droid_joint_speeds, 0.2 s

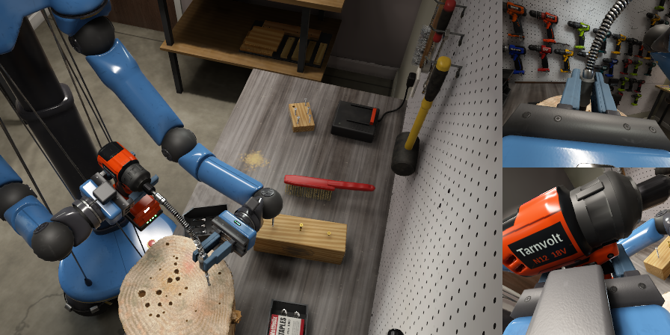R joints -23 50 76 91 -92 -34, 520 210 452, -42 91 0, 85 39 -35, 61. L joints 24 45 57 102 -86 101, 721 264 348, 42 -88 22, -90 -43 -1, 21. Torso joints 738. Base. Camera 1134 203 1214, -55 24 -80, 42 91 -2

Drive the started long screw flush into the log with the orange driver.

[0.00, -0.01, -0.03, 0.00, 0.00, -0.03, 0.40, 0.00, -0.01, -0.03, 0.00, -0.01, -0.04, 1.00, 0.000, 0.000, 0.000, 0.00]
